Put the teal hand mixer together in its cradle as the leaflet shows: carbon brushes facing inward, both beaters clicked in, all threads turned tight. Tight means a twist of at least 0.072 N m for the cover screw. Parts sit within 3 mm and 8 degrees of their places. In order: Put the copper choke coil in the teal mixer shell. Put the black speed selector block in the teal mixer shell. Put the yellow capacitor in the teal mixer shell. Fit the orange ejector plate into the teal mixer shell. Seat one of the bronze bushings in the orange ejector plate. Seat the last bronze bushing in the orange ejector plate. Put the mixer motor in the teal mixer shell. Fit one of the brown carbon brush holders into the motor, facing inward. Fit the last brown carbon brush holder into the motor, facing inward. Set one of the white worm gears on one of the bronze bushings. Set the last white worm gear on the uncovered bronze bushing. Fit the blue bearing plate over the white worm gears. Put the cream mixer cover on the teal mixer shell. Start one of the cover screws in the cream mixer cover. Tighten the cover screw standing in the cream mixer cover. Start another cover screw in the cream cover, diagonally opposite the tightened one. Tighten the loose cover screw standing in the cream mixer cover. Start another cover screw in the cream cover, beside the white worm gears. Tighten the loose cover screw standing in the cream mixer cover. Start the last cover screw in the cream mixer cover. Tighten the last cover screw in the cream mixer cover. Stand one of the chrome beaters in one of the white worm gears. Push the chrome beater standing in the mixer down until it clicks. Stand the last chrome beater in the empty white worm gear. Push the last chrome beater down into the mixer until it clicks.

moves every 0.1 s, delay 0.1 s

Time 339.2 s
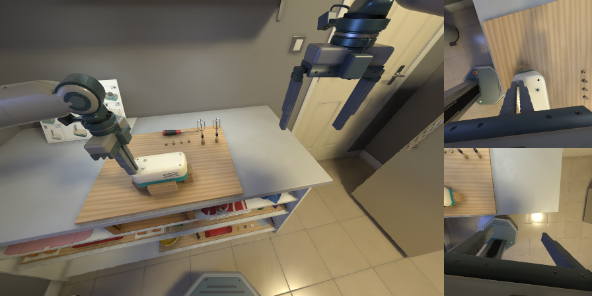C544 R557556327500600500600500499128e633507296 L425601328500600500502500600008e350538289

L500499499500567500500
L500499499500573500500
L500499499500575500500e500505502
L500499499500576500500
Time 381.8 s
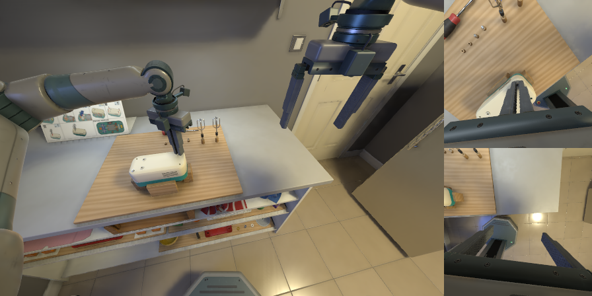C544 R556555327500600500600500499128e633506295 L460600348500600500582500443008e380540321

L500499499500576500500e499508501
L500499499500576500500
L500499499500576500500
L500499499500576500500
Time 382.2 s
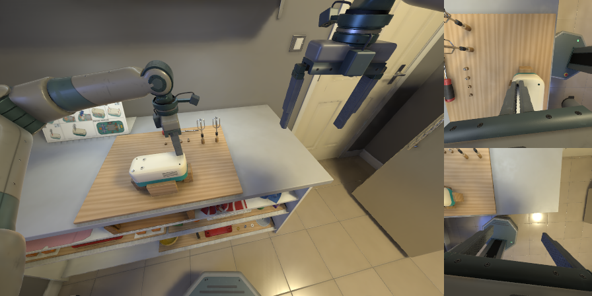C544 R556555327500600500600500499128e633506295 L460600348500600500502500400008e380542321

L500499499500576500500e500506501
L500499499500576500500
L500499498500576500500
L500499498500576500500
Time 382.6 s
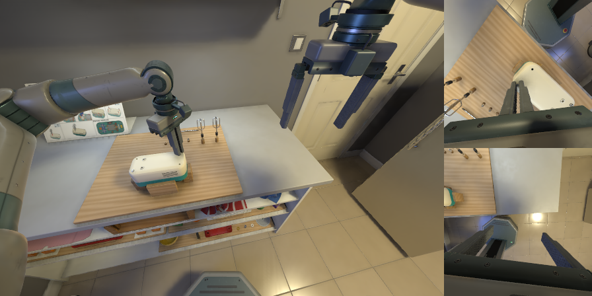C544 R556554327500600500600500499128e633506295 L460600348500600500427500432008e380544322

L500499499500576500500
L500499499500576500500e500508501
L500499499500575500500
L500499498500575500500
